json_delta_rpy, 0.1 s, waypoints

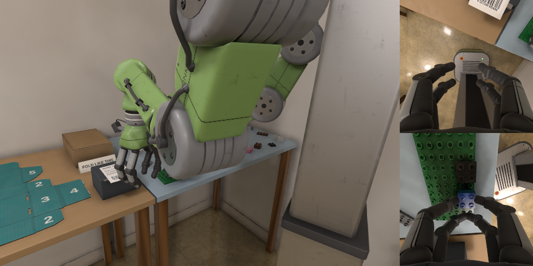R 378 -153 31, 0 2 -100, -92 39 1, 25, tips 18 -19 146, 18 22 146, -18 5 146, -18 -5 146. L 308 73 144, 0 0 -100, 0 -100 0, 42, tips 18 29 147, 18 -29 147, -18 -29 147, -18 29 147. Base. Camera -109 461 467, 49 -80 -34, -84 -53 3

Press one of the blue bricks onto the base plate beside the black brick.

{"right": {"position": {"x": -0.7, "y": -1.1, "z": -1.9}, "rotation": {"roll": -0.6, "pitch": -0.1, "yaw": -0.4}, "grip": 0.08, "thumb": {"thumb_x": 0.0, "thumb_y": 26.0, "thumb_z": -12.6}, "index": {"index_x": 0.0, "index_y": -39.6, "index_z": -21.7}, "middle": {"middle_x": 0.0, "middle_y": -36.5, "middle_z": -27.5}, "ring": {"ring_x": 0.0, "ring_y": 36.5, "ring_z": -27.5}}, "left": {"position": {"x": 0.1, "y": -0.3, "z": 0.0}, "thumb": {"thumb_x": 0.0, "thumb_y": -0.1, "thumb_z": 0.0}, "index": {"index_x": 0.0, "index_y": 0.2, "index_z": 0.0}, "middle": {"middle_x": 0.0, "middle_y": 0.2, "middle_z": 0.0}, "ring": {"ring_x": 0.0, "ring_y": -0.2, "ring_z": 0.0}}, "base": {"forward": 0.3, "left": 0.1, "turn_left": 0.0}}
